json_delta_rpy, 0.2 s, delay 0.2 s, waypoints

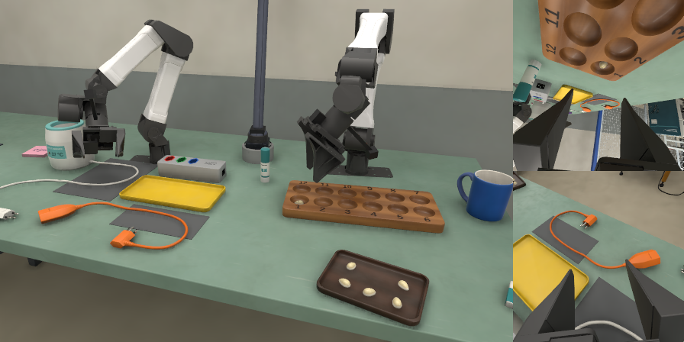R 300 -346 120, 74 39 -54, 54 -83 14, 75. L 289 174 96, 13 -62 -77, 98 22 0, 70. Camera 1087 152 457, -90 -13 -42, -14 99 -1

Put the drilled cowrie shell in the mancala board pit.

{"left": {"position": {"x": -3.1, "y": 6.5, "z": 6.9}, "rotation": {"roll": -0.2, "pitch": -0.8, "yaw": 0.3}, "grip": 0.99}}
